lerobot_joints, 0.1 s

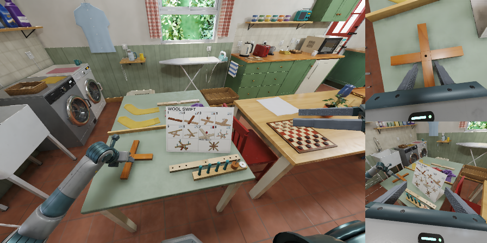R joints -12 56 69 129 -68 90 2, 385 -463 430, 70 55 -45, 52 -83 -20, 128. L joints 25 35 -32 121 -148 96 34, 586 237 45, 43 -6 -90, -15 -99 0, 56. Torso joints 727. Base. Head -10 40. Camera 137 -17 681, 75 -13 -65, -17 -98 0
{"right_j1.pos": -11.9, "right_j2.pos": 56.4, "right_j3.pos": 69.4, "right_j4.pos": 129.2, "right_j5.pos": -67.8, "right_j6.pos": 90.1, "right_j7.pos": 2.3, "right_grip.pos": 100, "left_j1.pos": 24.9, "left_j2.pos": 34.5, "left_j3.pos": -31.6, "left_j4.pos": 120.5, "left_j5.pos": -148.3, "left_j6.pos": 96.5, "left_j7.pos": 34.4, "left_grip.pos": 44, "t1.pos": 726.7, "forward.pos": 0.0, "left.pos": 0.0, "turn_left.pos": 0.0, "pan.pos": -10.0, "tilt.pos": 40.1}

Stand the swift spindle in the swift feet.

{"right_j1.pos": -14.6, "right_j2.pos": 56.1, "right_j3.pos": 64.0, "right_j4.pos": 132.6, "right_j5.pos": -73.5, "right_j6.pos": 90.0, "right_j7.pos": 0.9, "right_grip.pos": 88, "left_j1.pos": 27.5, "left_j2.pos": 40.9, "left_j3.pos": -28.9, "left_j4.pos": 126.7, "left_j5.pos": -141.5, "left_j6.pos": 98.3, "left_j7.pos": 37.1, "left_grip.pos": 44, "t1.pos": 725.9, "forward.pos": 0.0, "left.pos": 0.0, "turn_left.pos": 0.0, "pan.pos": -10.0, "tilt.pos": 40.0}
